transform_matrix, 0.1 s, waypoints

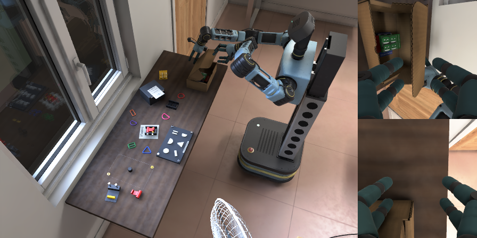R 677 -120 69, 33 0 -95, 1 -100 0, 69, tips 18 -43 131, 19 43 131, -19 43 131, -19 -46 131. L 488 -12 221, 80 2 -59, 59 0 80, 40, tips 19 28 131, 19 -28 131, -19 -28 131, -19 29 131. Base. Camera 153 1381 1439, 24 -56 -79, -93 -37 -2
right matrix: 0.945 0.009 0.326 0.677 0.009 -1.000 0.003 -0.120 0.326 0.000 -0.945 0.069; gripper: 0.069; thumb: 0.018 -0.043 0.131; index: 0.019 0.043 0.131; middle: -0.019 0.043 0.131; ring: -0.019 -0.046 0.131
left matrix: -0.022 0.594 0.804 0.488 1.000 0.005 0.024 -0.012 0.011 0.805 -0.594 0.221; gripper: 0.040; thumb: 0.019 0.028 0.131; index: 0.019 -0.028 0.131; middle: -0.019 -0.028 0.131; ring: -0.019 0.029 0.131
base: 0.000 0.000 0.000

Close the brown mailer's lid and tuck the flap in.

right matrix: 0.945 0.010 0.326 0.677 0.009 -1.000 0.003 -0.120 0.326 0.001 -0.945 0.069; gripper: 0.068; middle: -0.019 0.044 0.131; ring: -0.019 -0.044 0.131
left matrix: -0.011 0.699 0.715 0.494 1.000 0.007 0.009 -0.012 0.001 0.715 -0.699 0.232; thumb: 0.019 0.029 0.131; index: 0.019 -0.028 0.130; middle: -0.019 -0.030 0.130
